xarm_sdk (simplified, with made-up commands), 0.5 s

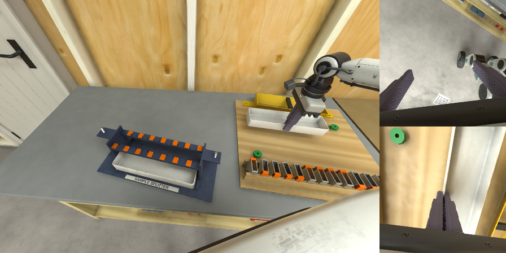R 419 -519 76, 0 0 -100, 89 -46 0, 2. L 180 449 235, 0 0 -100, 29 -96 0, 128. Base. Head -17 48. Camera 145 -24 539, 63 -20 -75, -30 -96 0
right.set_servo_cartesian([418.8, -519.1, 76.1, 179.8, -0.2, 62.3])
right.set_gripper_position(15)
left.set_servo_cartesian([180.1, 449.4, 235.3, -179.9, 0.2, 16.9])
left.set_gripper_position(850)
base.move(0.0, 0.0, 0.0)
head.move(-17.2, 48.5)

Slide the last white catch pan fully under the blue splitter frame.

right.set_servo_cartesian([406.5, -441.6, 161.4, 180.0, 0.0, 62.1])
right.set_gripper_position(2)
left.set_servo_cartesian([180.0, 449.8, 234.9, -180.0, 0.2, 16.9])
head.move(-17.1, 48.5)
